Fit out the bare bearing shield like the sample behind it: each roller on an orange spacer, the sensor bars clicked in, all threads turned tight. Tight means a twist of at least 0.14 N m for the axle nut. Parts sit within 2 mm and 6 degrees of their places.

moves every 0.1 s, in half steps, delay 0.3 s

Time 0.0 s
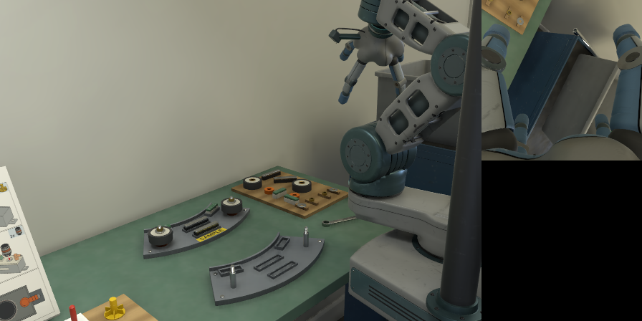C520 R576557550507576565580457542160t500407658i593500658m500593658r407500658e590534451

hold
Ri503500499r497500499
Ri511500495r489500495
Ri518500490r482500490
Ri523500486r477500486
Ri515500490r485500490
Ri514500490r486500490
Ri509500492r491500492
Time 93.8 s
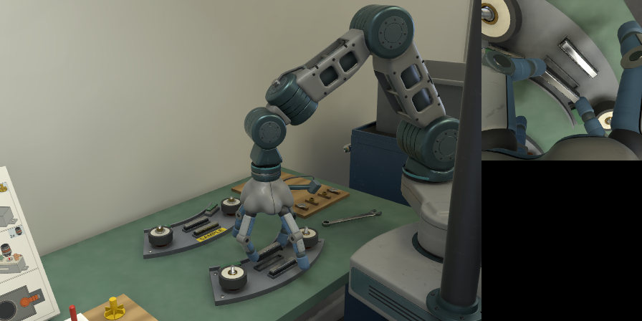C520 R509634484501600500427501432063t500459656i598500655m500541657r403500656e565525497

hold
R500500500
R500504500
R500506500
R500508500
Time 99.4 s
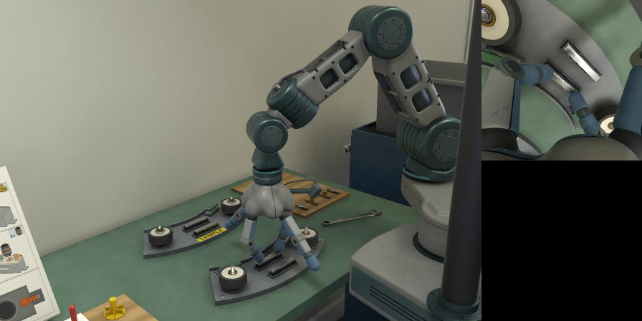C520 R509635484500600500427500432037t500472656i624500639m500527656r377500639e565525497

R497482496t500499501i501500499m500504501r499500499
R501456498t500484506i505500496m500523509r495500495
R500442500t500482506i506500495m500527510r494500495
R500444500
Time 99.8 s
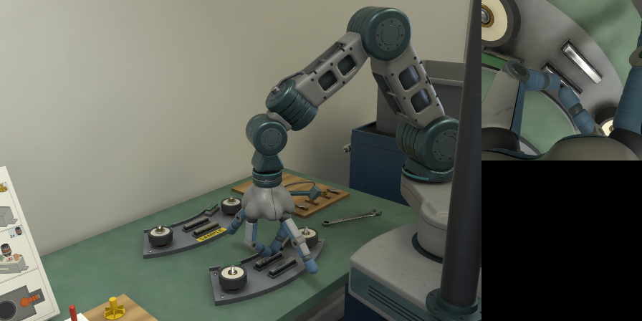C520 R509634484500600500427501432004t500484651i618500643m500507647r382500643e565525497

R500456500t500494501i502500498
R500474500
hold
hold
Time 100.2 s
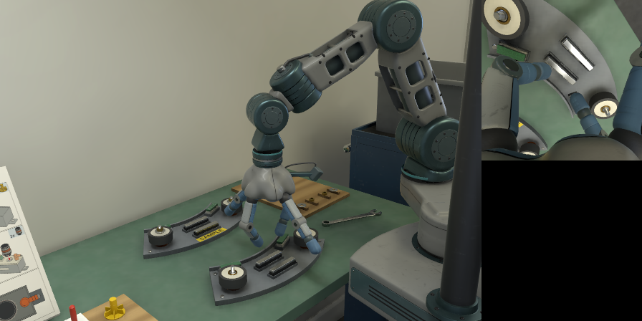C520 R510623484500600500427500432047t500467657i624500638m500533657r376500638e571522498

R500500500
hold
Rm500501500
Rt500492503m500509503
Rt500474506m500528506
Rt500458503m500542503
Rt500451497m500550497
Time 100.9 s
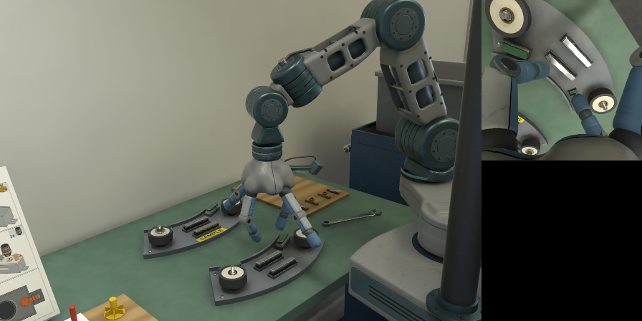C520 R509622484500600500427500432050t500465657i624500638m500534657r376500638e571521498

Rm500537495
Rt500482496
hold
hold
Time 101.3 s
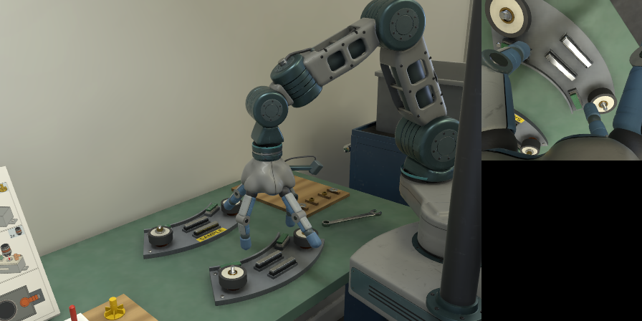C520 R509622484500600500427500432144t500417660i624500638m500580661r376500638e571521498

R503484504503500511500t500506500m500495500
R506470510506500522500t500512500m500488500
R512460520509500530500
R515460535511500534500t500510499m500490499
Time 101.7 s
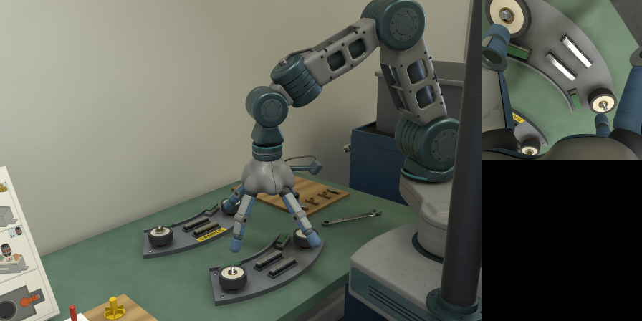C520 R509622484499600500427500432160t500407658i624500638m500593658r376500638e573521499

R523458563514500528500t500510499m500490499
R532460588515500519500t500511500m500490500
R537470604512500507500t500512500m500489500
R536482609513502498500t500512500m500488500
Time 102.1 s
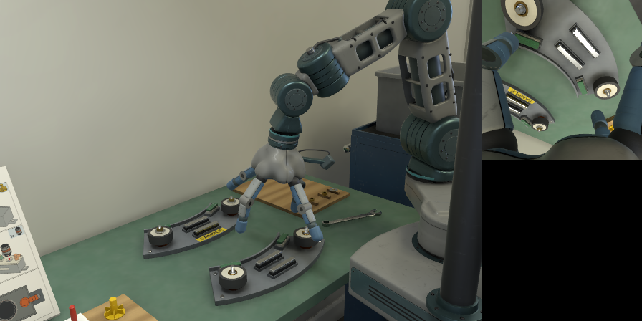C520 R511613490478597507428489431140t500421658i624500638m500580658r376500638e591517501

R537494611512502495500t500512500m500489500
R536502613510502494500t500512500m500489500
R536512613510502494500t500512500m500489500
R534520609510502494500t500512500m500488500
